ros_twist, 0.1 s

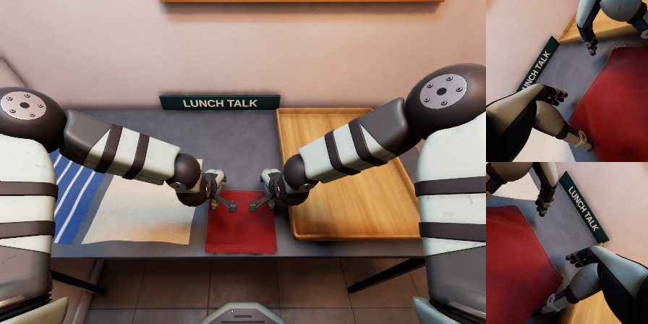R 467 -72 56, 0 0 -100, 98 20 0, 81, tips 13 -10 103, 18 86 105, 3 89 105, -11 89 102. L 465 71 57, 1 -1 -100, -98 20 -1, 81, tips 13 10 104, 18 -88 105, 3 -88 106, -11 -89 102. Base. Head 0 53. Camera 126 0 651, 61 0 -79, 0 -100 0

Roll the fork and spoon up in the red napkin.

right_twist: {linear: {x: -0.010, y: 0.001, z: -0.085}, angular: {x: 0.00, y: 0.00, z: 0.00}}
right_gripper: {position: 0.081}
right_thumb: {thumb_x: 0.000, thumb_y: 0.000, thumb_z: 0.000}
right_index: {index_x: 0.000, index_y: 0.000, index_z: 0.000}
right_middle: {middle_x: 0.000, middle_y: 0.000, middle_z: 0.000}
right_ring: {ring_x: 0.000, ring_y: 0.000, ring_z: 0.000}
left_twist: {linear: {x: -0.005, y: 0.001, z: -0.085}, angular: {x: 0.00, y: 0.00, z: 0.00}}
left_gripper: {position: 0.081}
left_thumb: {thumb_x: 0.000, thumb_y: 0.000, thumb_z: 0.000}
left_index: {index_x: 0.000, index_y: 0.000, index_z: 0.000}
left_middle: {middle_x: 0.000, middle_y: 0.000, middle_z: 0.000}
left_ring: {ring_x: 0.000, ring_y: 0.000, ring_z: 0.000}
cmd_vel: {linear: {x: 0.000, y: 0.000}, angular: {z: 0.00}}
head: {pan: 0.00, tilt: 0.00}
